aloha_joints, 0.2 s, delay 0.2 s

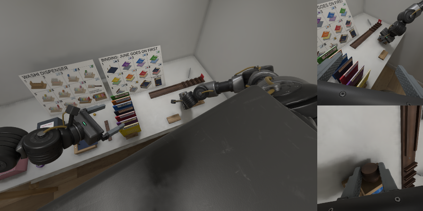R joints 32 56 -81 100 -22 -57 -161, 428 -420 839, 42 -24 -88, 88 -14 46, 34. L joints 56 42 -74 142 -41 -35 -99, 378 26 1159, 29 -80 -53, -95 -30 -6, 110. Torso joints 928. Base. Camera 108 -34 1607, 43 -25 -87, -50 -87 0
[0.980, 0.725, -1.285, 2.471, -0.710, -0.607, -1.722, 1.00, 0.560, 0.985, -1.420, 1.752, -0.391, -0.992, -2.807, 0.31, 0.928, 0.000, 0.000, 0.000]

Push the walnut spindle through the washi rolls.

[0.981, 0.724, -1.286, 2.472, -0.711, -0.610, -1.720, 1.00, 0.557, 1.004, -1.427, 1.747, -0.373, -0.976, -2.820, 0.00, 0.928, 0.000, 0.000, 0.000]
